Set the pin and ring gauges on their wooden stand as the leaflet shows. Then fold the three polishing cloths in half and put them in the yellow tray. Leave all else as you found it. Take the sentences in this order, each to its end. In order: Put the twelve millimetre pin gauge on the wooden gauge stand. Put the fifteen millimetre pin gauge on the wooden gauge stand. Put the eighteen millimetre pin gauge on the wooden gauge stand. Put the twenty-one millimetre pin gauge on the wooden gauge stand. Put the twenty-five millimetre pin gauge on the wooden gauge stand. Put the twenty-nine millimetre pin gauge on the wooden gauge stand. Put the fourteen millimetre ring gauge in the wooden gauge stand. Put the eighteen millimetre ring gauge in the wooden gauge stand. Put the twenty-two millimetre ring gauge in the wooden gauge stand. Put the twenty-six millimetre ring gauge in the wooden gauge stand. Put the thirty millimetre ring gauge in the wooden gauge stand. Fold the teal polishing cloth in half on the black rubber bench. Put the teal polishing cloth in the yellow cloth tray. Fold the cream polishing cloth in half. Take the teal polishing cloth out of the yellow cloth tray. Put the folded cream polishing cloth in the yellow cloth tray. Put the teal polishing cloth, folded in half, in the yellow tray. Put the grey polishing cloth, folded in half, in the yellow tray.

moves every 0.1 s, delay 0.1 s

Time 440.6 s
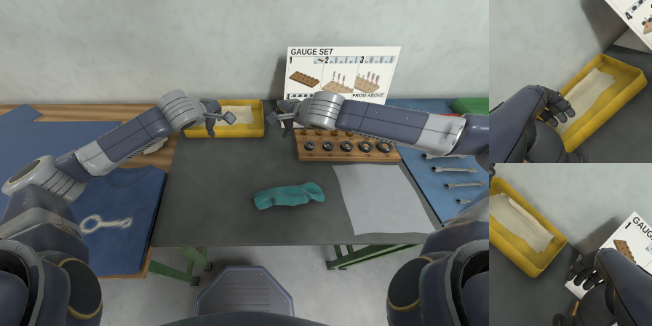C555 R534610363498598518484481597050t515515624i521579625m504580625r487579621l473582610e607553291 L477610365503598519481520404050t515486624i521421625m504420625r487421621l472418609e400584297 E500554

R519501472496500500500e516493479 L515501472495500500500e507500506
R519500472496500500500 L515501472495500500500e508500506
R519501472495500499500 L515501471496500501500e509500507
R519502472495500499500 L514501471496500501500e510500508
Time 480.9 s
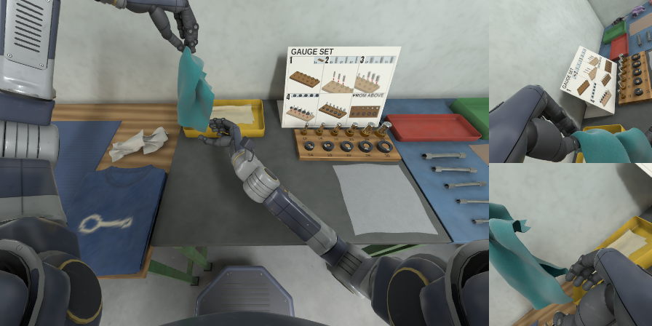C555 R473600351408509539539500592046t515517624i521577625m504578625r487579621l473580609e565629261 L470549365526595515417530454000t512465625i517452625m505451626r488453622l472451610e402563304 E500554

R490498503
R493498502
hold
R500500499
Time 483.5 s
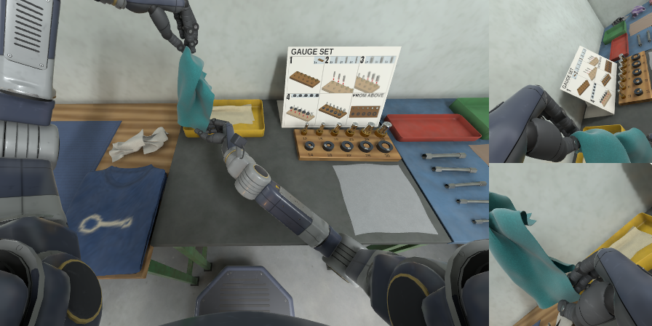C555 R469600353408509539539500592008t515534624i521558625m504556625r487557622l472559609e563628266 L470549365526595515417530454000t512465625i517452625m505451626r488453622l472451610e402563304 E500554

Rt500505500i500495500m500495500r500495500l500496500
Rt500505500i500495500l500496500
Rt500505500i500494500m500495500r500495500l500496500
Rt499506500i500494499m500495500r500495500l500496500
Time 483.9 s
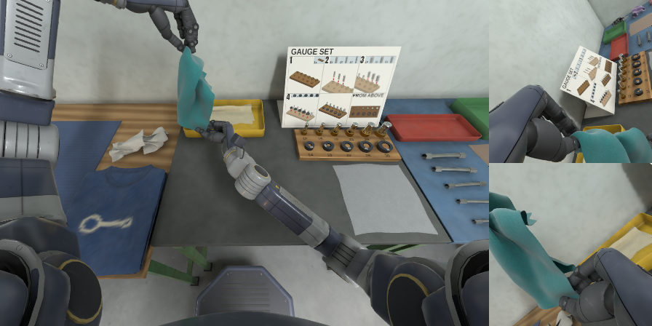C555 R469600353408509539539500592000t515539625i521553626m504551626r487552622l472554609e563628266 L470549365526595515417530454000t512465625i517452625m505451626r488453622l472451610e402563304 E500554

Rt500507499i500494498l500496500
Rt500506499m500498499
Rt501514495i499491497m501496497
Rt502521492i498488495m501494496
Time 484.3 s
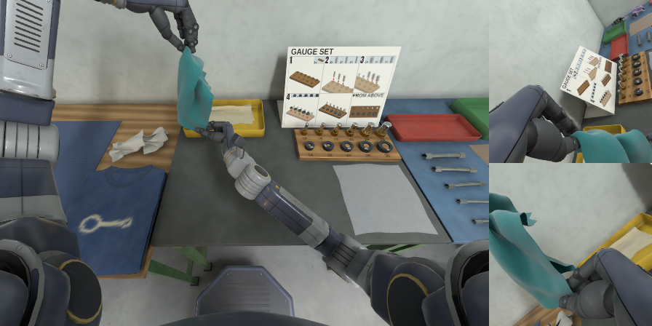C555 R469600353408509539539500592000t515539626i522551626m504549627r487547622l472549609e563628266 L470549365526595515417530454000t512465625i517452625m505451626r488453622l472451610e402563304 E500554

Rt502524490i497485494m501492496
hold
hold
hold
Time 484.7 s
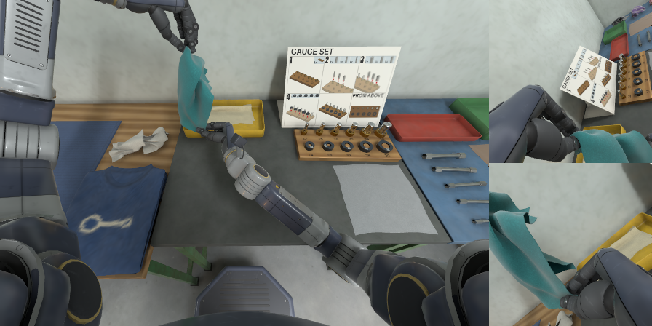C555 R469600353408508539539500592000t513540625i518550625m504548626r487547622l472549609e563628266 L470549365526595515417530454000t512465625i517452625m505451626r488453622l472451610e402563304 E500554

hold
hold
hold
hold
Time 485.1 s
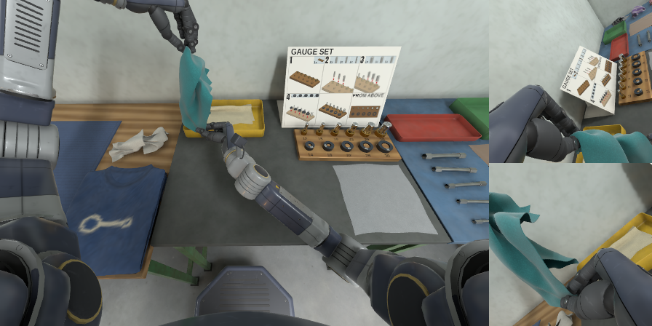C555 R469600353408508539539500592000t513540625i518550625m504548626r487547622l472549609e563628266 L470549365526595515417530454000t512465625i517452625m505451626r488453622l472451610e402563304 E500554

hold
hold
hold
hold
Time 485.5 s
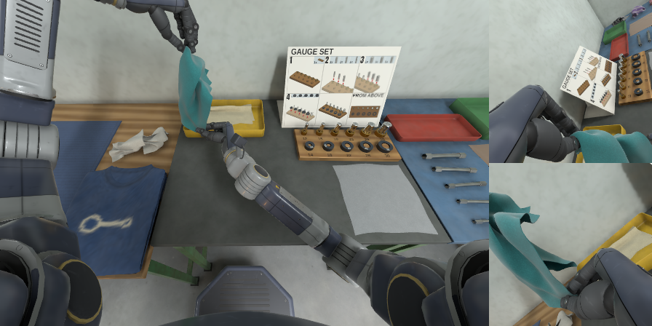C555 R469600353408509539539500592000t513540625i518550625m504548626r487547622l472549609e563628266 L470549365526595515417530454000t512465625i517452625m505451626r488453622l472451610e402563304 E500554

hold
hold
hold
hold
hold
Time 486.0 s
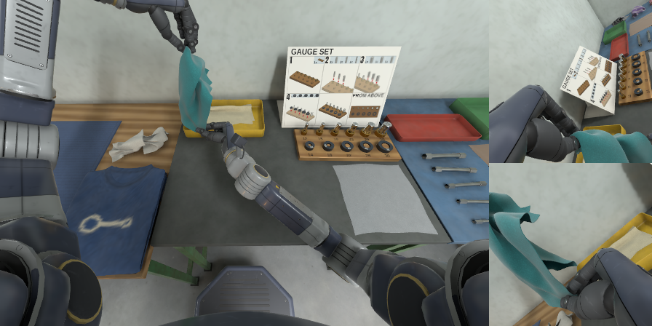C555 R469600353408509539539500592000t513540625i518550625m504548626r487547622l472549609e563628266 L470549365526595515417530454000t512465625i517452625m505451626r488453622l472451610e402563304 E500554

hold
hold
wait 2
R505499499500500498500 L499499498500499501500
R509498499500499496500 L497498498499498501500
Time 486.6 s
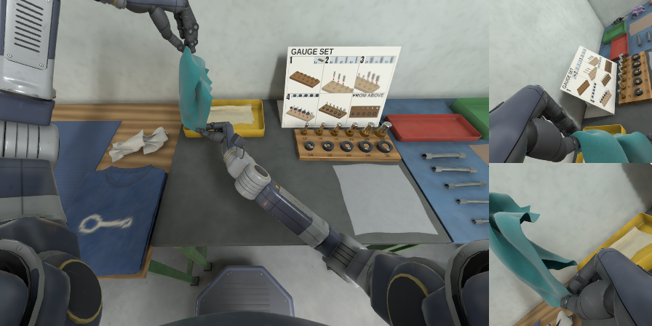C555 R469600353408509539539500592000t513540625i518550625m504548626r487547622l472549609e563628266 L470549365526595515417530454000t512465625i517452625m505451626r488453622l472451610e402563304 E500554

R512497499501499494500 L495498497499496501500
R514496499501498492500e517493510 L493498496499495501500e492497494
R516494499501498490500e521490513 L491499495499494501500
R518493499501498489500e522488513 L491500496499494501500
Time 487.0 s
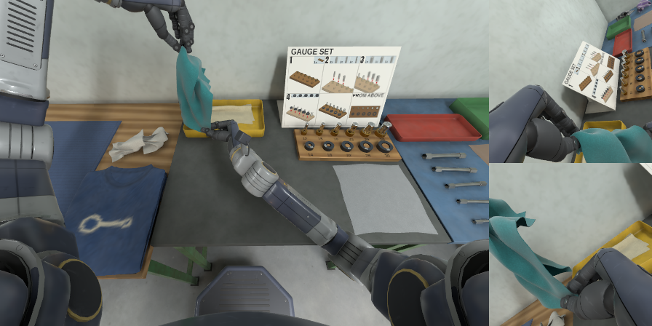C555 R473599352409516538538496593000t513540625i518550625m504548626r487547622l472549609e568626268 L468548364524596515419528449000t512465625i517452625m505451626r488453622l472451610e400561302 E500554

R518493499501498490500e522486514 L491500496499494500500
R518493500501497490500e523485515 L492501495499494500500
R517492500501497489500e523483516 L492502495499494501500
R516491500501498489500e522480517 L492502495499494502500
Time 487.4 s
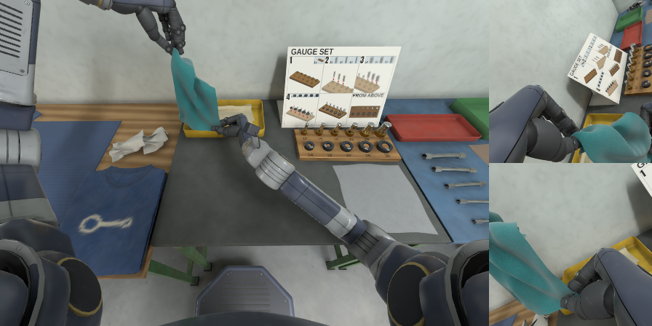C555 R481597352411530535534489594000t513540625i518550625m504548626r487547622l472549609e577621273 L463549363522596516424527441000t512465625i517452625m505451626r488453622l472451610e397561299 E500554

R516490500501498489500e521478517 L492503494499494501500
R516489500501498490500e521477516 L493504494499494501500
R515488500502498490500 L493505495498494501500
R514488500501497489500 L494505495498494501500
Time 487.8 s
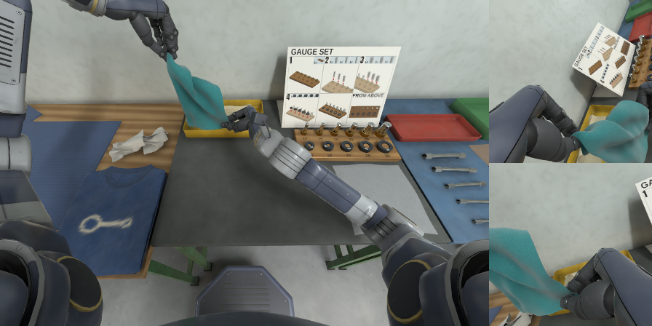C555 R488594353416544533528483594000t513540625i517550625m504548626r487547622l472549609e587612280 L460551361519597516429525434000t512465625i517452625m505451626r488453622l472451610e394562296 E500554

R514488500501497489500 L495506494499494501500
R514487501501498490500 L494506494499494501500
R513486501501498490500 L495507494499494501500
R511485501501498489500 L496508494499494501500
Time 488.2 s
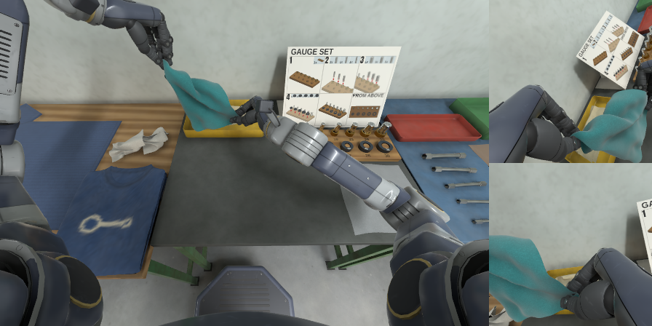C555 R495589353423556531522478595000t513540625i517550625m504548626r487547622l472549609e594601286 L457554359516597515435522427000t512465625i517452625m505451626r488453622l472451610e391563294 E500554

R511485501501498489500e512469513 L497508494499494501500
R510485501502498490500e511469511 L497508494499494501500
R510485501502498490500 L498509494499494501500
R509484501501498490500 L499509494499494501500
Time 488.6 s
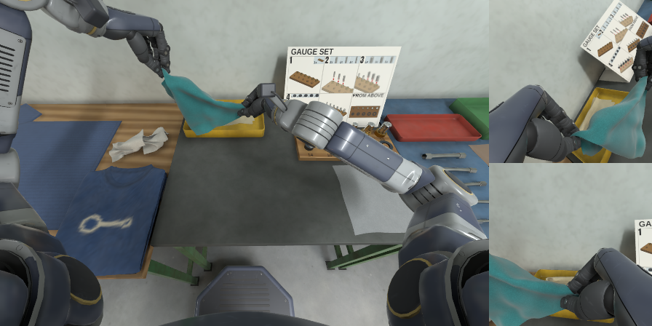C555 R500583354432568530515473595000t513540625i517550625m504548626r487547622l472549609e599588291 L455558357514598515442520421000t512465625i517452625m505451626r488453622l472451610e389565291 E500554

R508484501501497490500 L500510493499494501500
R507484501501497489500 L500510494498494501500
R507484501501498489500 L500510494498494501500
R505483500501498490500 L501510494499494501500
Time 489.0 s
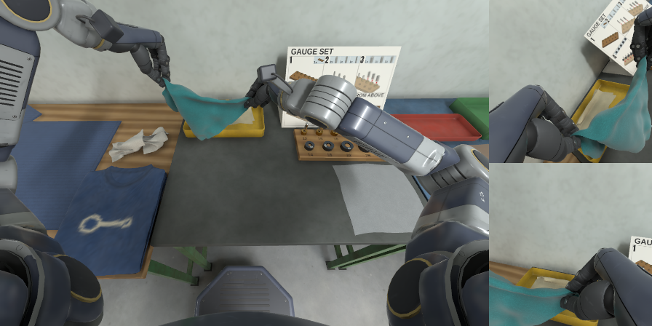C555 R504577355443577528507470595000t513539625i517550625m504548626r487547622l472549609e602575295 L454562355511598514450518415000t512465625i517452625m505451626r488453622l472451610e388566289 E500554

R504483500501498490500e498471506 L503511494499495501500e496501496
R504483500501498489500e497471507 L504511494499495501500e498500497
R503483501501498489500e497474506 L504510494499494501500
R502484501502498490500e495476505 L505510494499493501500
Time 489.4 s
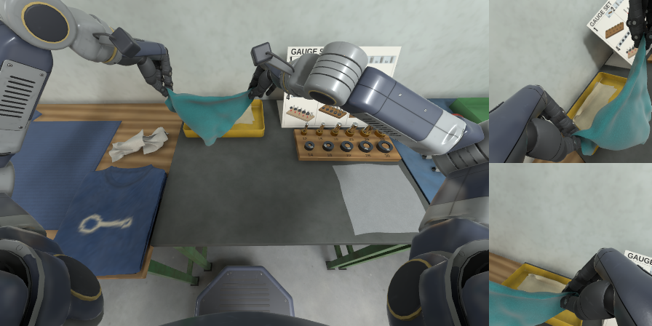C555 R506570355455585528499469595000t513539625i517550625m504548626r487547622l472549609e601563298 L455567353508599514457516411000t512465625i517452625m505451626r488453622l472451610e386567288 E500554

R502484500502498490500e494475504 L506511494499494501500
R501484500501498490500 L507511494499494501500
R500484500501498489500 L507511494499494501500
R499484500501497489500 L508509495499494501500
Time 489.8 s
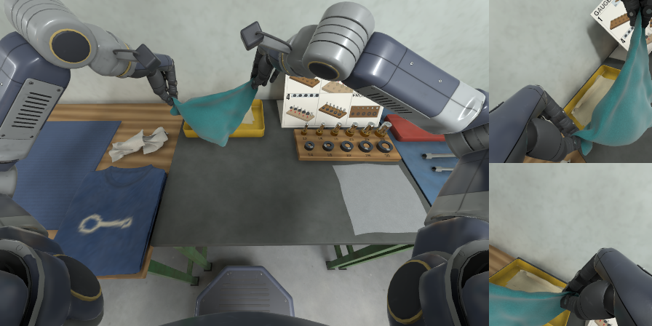C555 R507563356468591528492468594000t513539625i517550625m504548626r487547622l472549609e599552300 L457572351506599513466514407000t512465625i517452625m505451626r488453622l472451610e387567288 E500554

R498484500501497490500 L509510495499494501500
R497485500501498490500 L510510495499494501500
R497486500501499490500 L510509495498494501500
R497488499501498491500 L510507495499495501500
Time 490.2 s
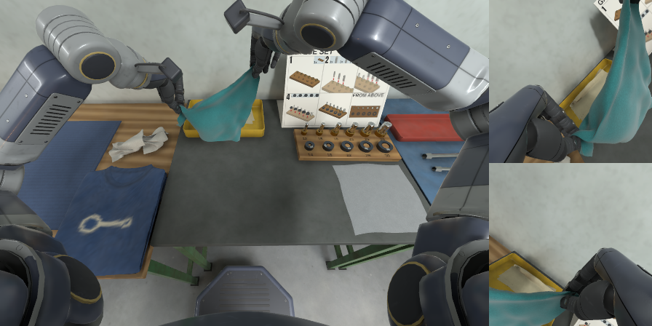C555 R507557357482594528483469594000t513539625i517550625m504548626r487547622l472549609e594542302 L460577349503599511474512404000t512465625i517452625m505451626r488453622l472451610e389567290 E500554

R497491499501498493500 L508506496500496501500
R498493499501499495500 L507504497500497500500
hold
R500498499
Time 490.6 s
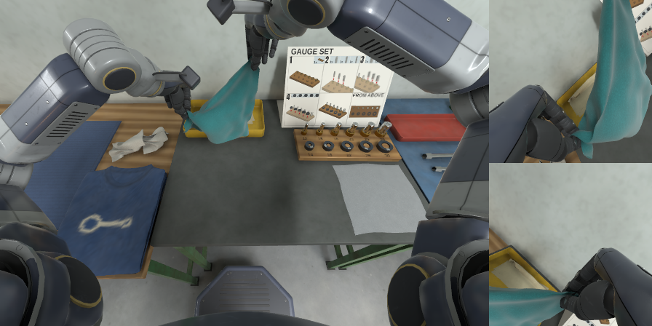C555 R506553357492596529477470593000t513539625i517550625m504548626r487547622l472549609e589537303 L464580348502599511481511403000t512465625i517452625m505451626r488453622l472451610e391566293 E500554

hold
hold
hold
hold
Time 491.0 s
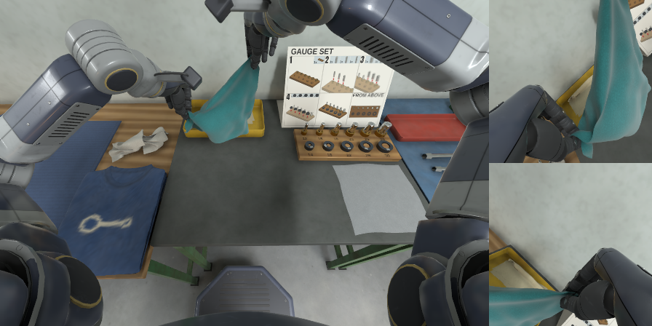C555 R506552357493595529477470593000t513539625i517550625m504548626r487547622l472549609e589536303 L464580347502599510481511402000t512465625i517452625m505451626r488453622l472451610e391566293 E500554

hold
hold
hold
hold
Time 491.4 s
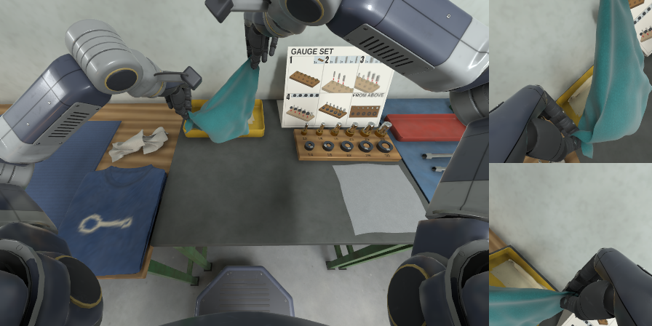C555 R506552357493595529477470593000t513539625i517550625m504548626r487547622l472549609e589536303 L464580347502599510481511402000t512465625i517452625m505451626r488453622l472451610e391567293 E500554

hold
L502501499t505476491i502512495m500505497r500499500
L503503499t504487495i503503499m499496499r499491501l498492501
L505505499t503506499i503485502m499485500r499478501l498480501
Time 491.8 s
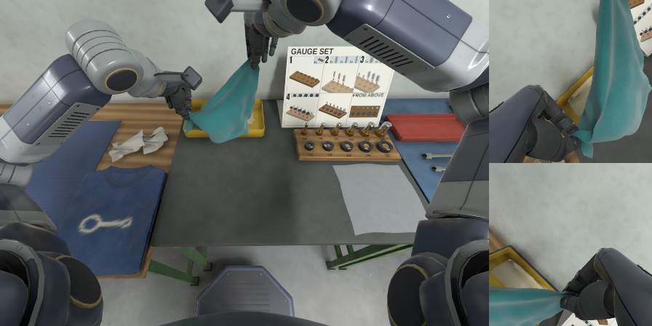C555 R506552357493595529477470593000t513539625i517550625m504548626r487547622l472549609e589536303 L464580348502599510481511402000t512465625i517452625m505451626r488453622l472451610e391567293 E500554

L506505499t503518499i502473501m500474500r499474501l500473500
L506506499t502523500i501475500r501483499
L506507498t500515500i501483499m500486499r501491499e501500501
L506507498r501494499l501495499
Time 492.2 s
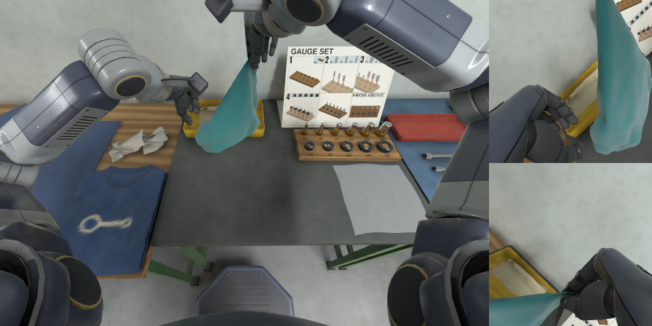C555 R506552357493595529477470593000t513539625i517550625m504548626r487547622l472549609e589536303 L466583348502599510481511402035t515478624i520429626m504427626r487428623l471425610e392568294 E500554

L505505499
L505505499
L504504499
L501502498500499498500
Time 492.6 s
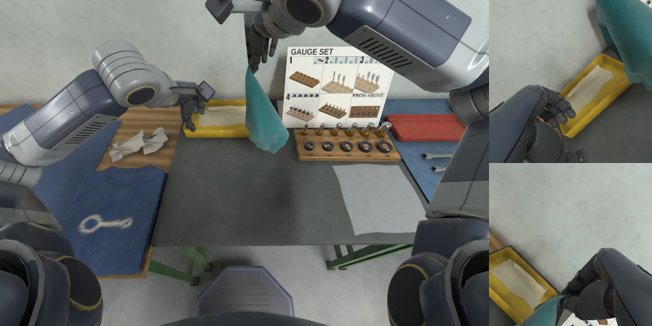C555 R506553357493595529477470593000t513539625i517550625m504548626r487547622l472549609e589537303 L469586347502599510481511402047t515484624i521422625m504422625r488422622l472421609e393568295 E500554

L498502497500498495500
R500499498 L496503497501497491500
L495504496502496489500
L494505495502495488500
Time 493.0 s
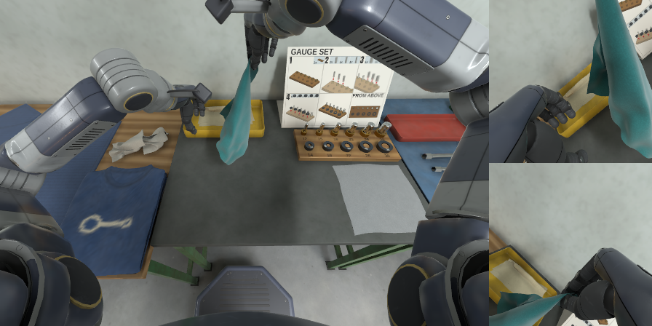C555 R506552357493595529477470593000t513539625i517550625m504548626r487547622l472549609e589537303 L468588347509599511484512402047t515484624i521422625m504422625r488422622l472420609e391573292 E500554

L494505495501495487500
L495506496501496486500
L495506495502496487500
L494506495502495487500e498526475
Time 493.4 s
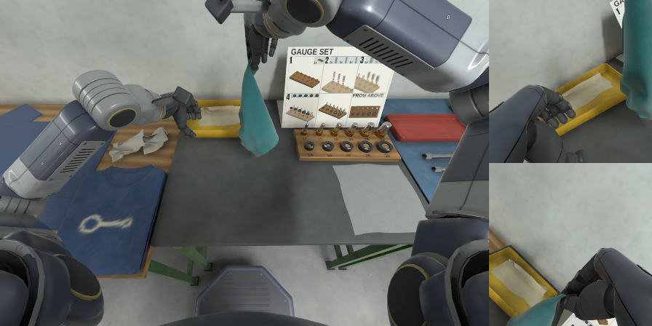C555 R506552357493595529477470593000t513539625i517550625m504548626r487547622l472549609e589537303 L466590346528595514494516401047t515484624i521422625m504422625r488422622l472420609e389585283 E500554

L494506495501495486500e500526474
L495506495501495486500e503527473
L495506495502495487500
L495507495502495487500
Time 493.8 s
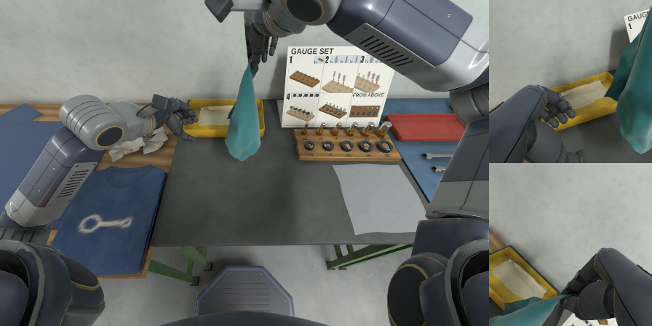C555 R506552357493595529477470593000t513539625i517550625m504548626r487547622l472549609e589536303 L465592344545587518505518402047t515484624i521422625m504422625r488422622l472420609e388596271 E500554

L496507495501495487500
L498507495501495487500
L500508495502495487500
L502509495502495487500
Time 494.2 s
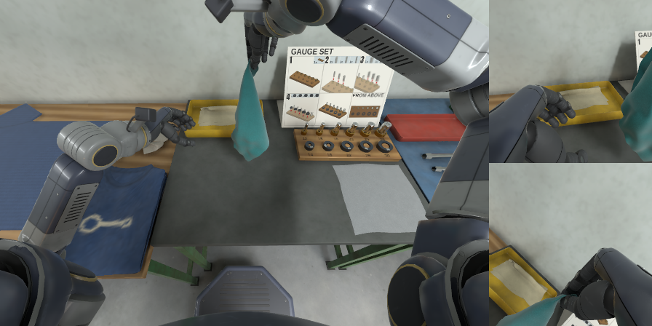C555 R506552357493595529477470593000t513539625i517550625m504548626r487547622l472549609e589536303 L463595343560576524516518403047t515484624i521422625m504422625r488422622l472420609e394609258 E500554

L504509496502495487500
L505509496501495486500e530523474
L506510495501495486500
L506510495501495487500
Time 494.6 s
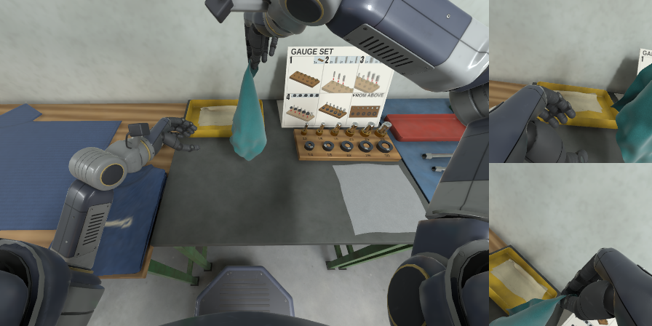C555 R506552357493595529477470593000t513539625i517550625m504548626r487547622l472549609e589537303 L465599342573561531527515405047t515484624i521422625m504422625r488422622l472420609e406621246 E500554

L506509496502495487500e539516474
L507509496502495487500e520505474
L506509496502495487500e476485475
L505511496501495487500e452473480
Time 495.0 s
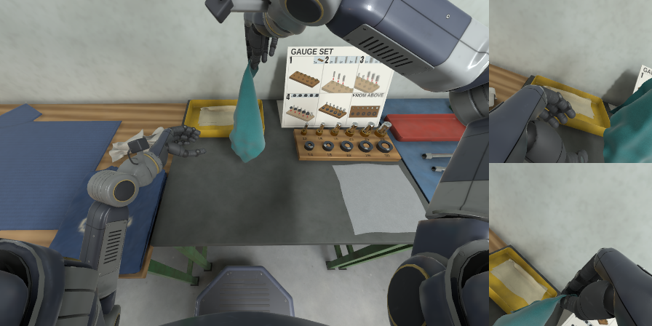C555 R506552357493595529477470593000t513539625i517550625m504548626r487547622l472549609e589537303 L468602341581544538537511408047t515484624i521422625m504422625r488422622l472420609e420628233 E500554

L505511495501496487500e458473487
L506509496502496487500e471480493
L507508496501496488500e481486496
L506506496501497490500e489491499
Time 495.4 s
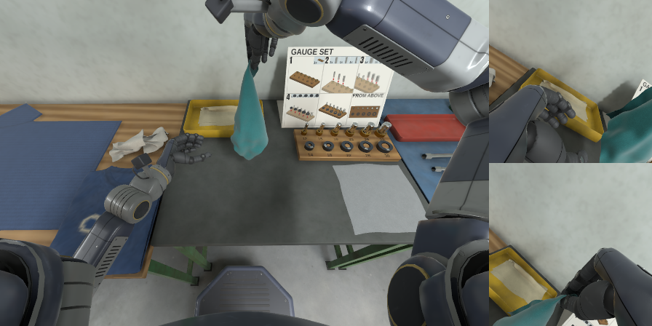C554 R506552357493595529477470593000t513539625i517550625m504548626r487547622l472549609e590537303 L470606340585527545545505411047t515484624i521422625m504422625r488422622l472420609e404617227 E500554

L504504497501497493500e493495500
L502502498
L501500498500500499500
hold
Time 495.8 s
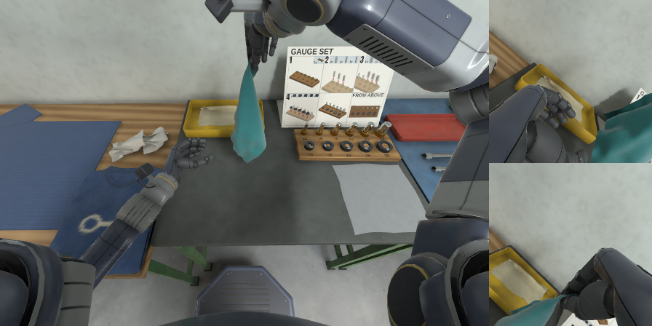C555 R506552357493595529477470593000t513539625i517550625m504548626r487547622l472549609e589537303 L472608339586518548549500413047t515484624i521422625m504422625r488422622l472420609e400614226 E500554

hold
hold
hold
hold
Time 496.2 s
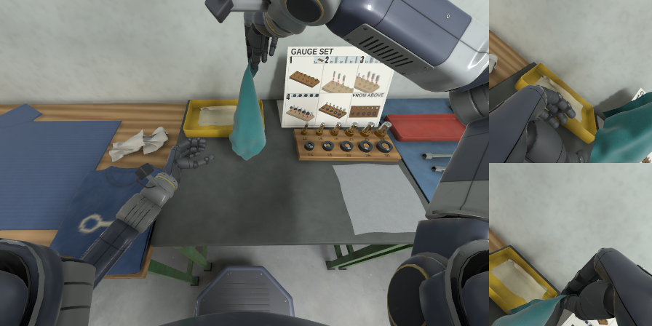C555 R506552357493595529477470593000t513539625i517550625m504548626r487547622l472549609e589537303 L472608338586518548548500413047t515484624i521422625m504422625r488422622l472420609e400614226 E500554

hold
hold
hold
hold
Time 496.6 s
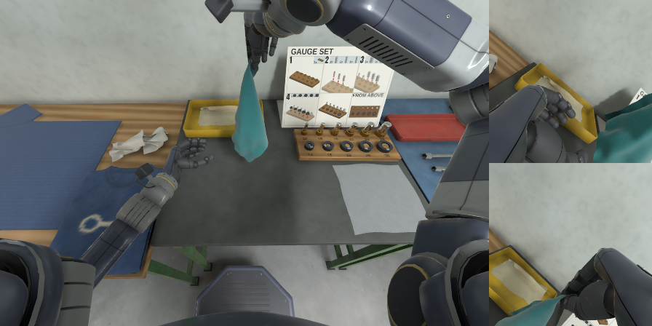C555 R506552357493595529477470593000t513539625i517550625m504548626r487547622l472549609e589537303 L472608338586518548548500413047t515484624i521422625m504422625r488422622l472420609e400614226 E500554

hold
hold
hold
hold
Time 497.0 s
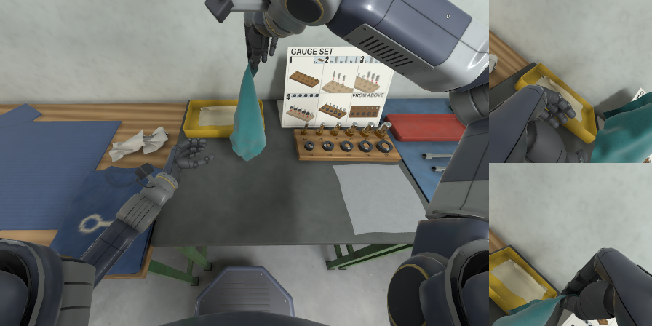C555 R506552357493595529477470593000t513539625i517550625m504548626r487547622l472549609e589537303 L472608338586518548548500413047t515484624i521422625m504422625r488422622l472420609e400614226 E500554

hold
hold
hold
hold
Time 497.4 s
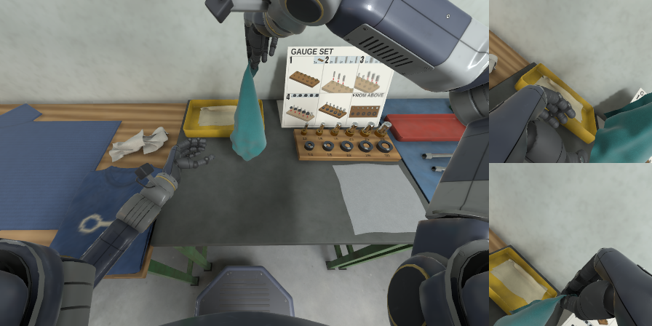C555 R506552357493595529477470593000t513539625i517550625m504548626r487547622l472549609e589537303 L472608338586518548548500413047t515484624i521422625m504422625r488422622l472420609e400614226 E500554

hold
hold
hold
hold
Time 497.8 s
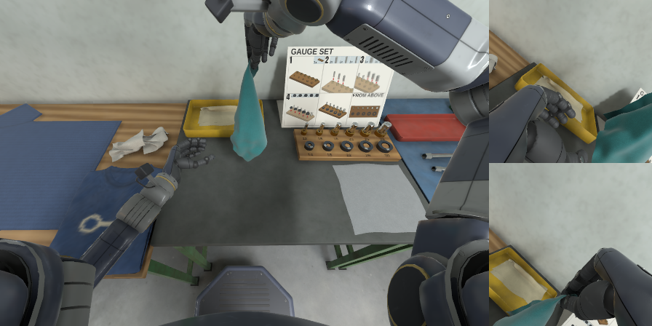C555 R506552357493595529477470593000t513539625i517550625m504548626r487547622l472549609e589537303 L472608338586518548548500413047t515484624i521422625m504422625r488422622l472420609e400614226 E500554

hold
hold
hold
hold
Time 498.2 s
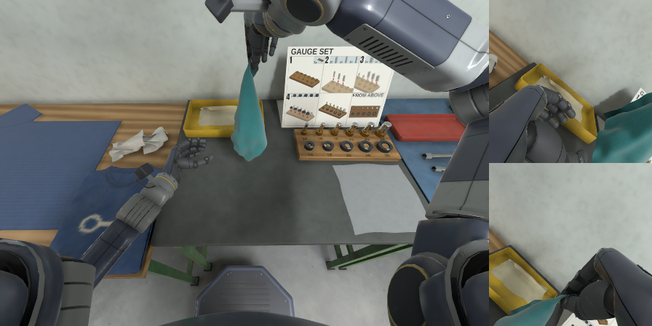C555 R506552357493595529477470593000t513539625i517550625m504548626r487547622l472549609e589537303 L472608338586518548548500413047t515484624i521422625m504422625r488422622l472420609e400614226 E500554

hold
hold
hold
hold
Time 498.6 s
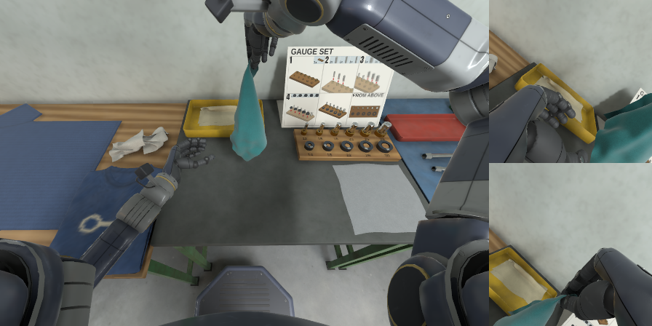C555 R506552357493595529477470593000t513539625i517550625m504548626r487547622l472549609e589537303 L472608338586518548548500413047t515484624i521422625m504422625r488422622l472420609e400614226 E500554

hold
hold
hold
hold
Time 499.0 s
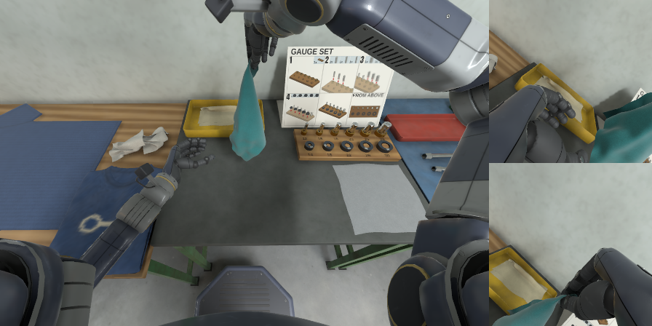C555 R506552357493595529477470593000t513539625i517550625m504548626r487547622l472549609e589537303 L472608338586518548548500413047t515484624i521422625m504422625r488422622l472420609e400614226 E500554

hold
hold
hold
hold
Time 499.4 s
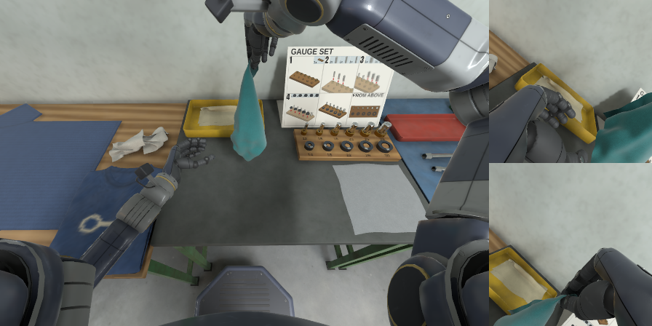C555 R506552357493595529477470593000t513539625i517550625m504548626r487547622l472549609e589537303 L472608338586518548548500413047t515484624i521422625m504422625r488422622l472420609e400614226 E500554

hold
R501499499500498500500
R501499499500495500500
R501499499500492500500e507504497
R501499499500491500500
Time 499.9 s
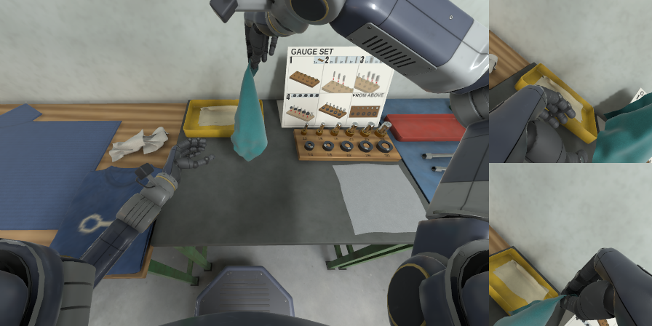C555 R506552357491596528473470591000t513539625i517550625m504548626r487547622l472549609e590538303 L472608338586518548548500413047t515484624i521422625m504422625r488422622l472420609e400614226 E500554

R501498499501490500500
R501497499500488500500
R501498499500488500500
R501498499500488500500
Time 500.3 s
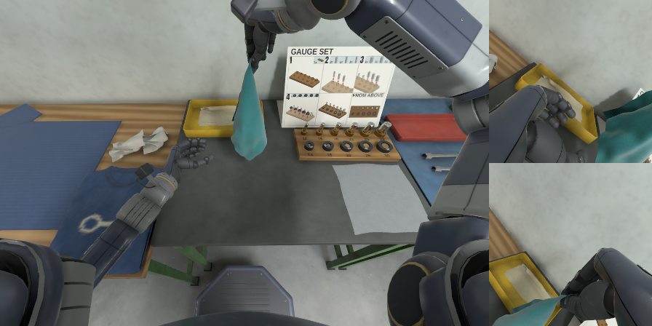C555 R506551357487596527458470586000t513539625i517550625m504548626r487547622l472549609e593541302 L472608338586518548548500413047t515484624i521422625m504422625r488422622l472420609e400614226 E500554

R501498499500488500500
R501498499500488501500
R501498499500489501500
R501498499500489500500
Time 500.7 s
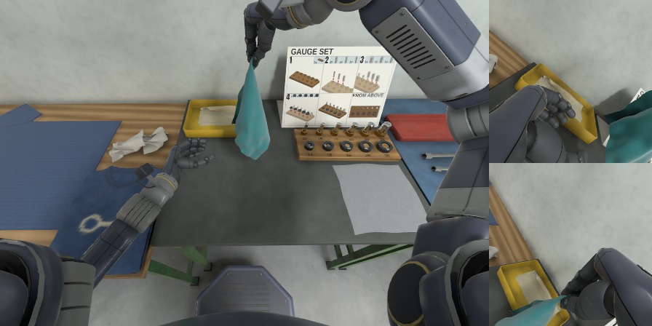C555 R506551357482595524443470577000t513539625i517550625m504548626r487547622l472549609e595547302 L472608338586518548548500413047t515484624i521422625m504422625r488422622l472420609e400614226 E500554

R501498499500488500500e500507501
R500498499500488500500
R501498499500488500500
R501498499500488500500
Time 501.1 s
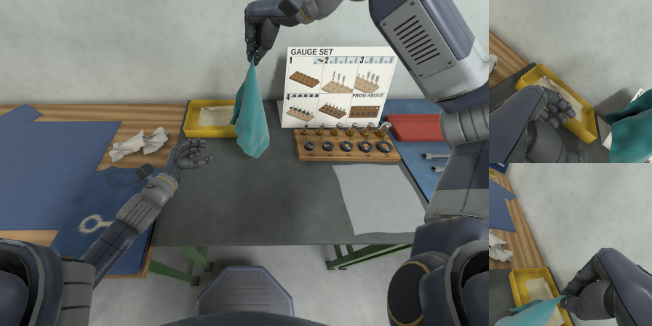C555 R506551357478596520430470565000t513539625i517550625m504548626r487547622l472549609e596550302 L472608338586518548548500413047t515484624i521422625m504422625r488422622l472420609e400614226 E500554

R501498499500488500500
R500498499500488500500
R500498499500489500500
R500498499500489500500
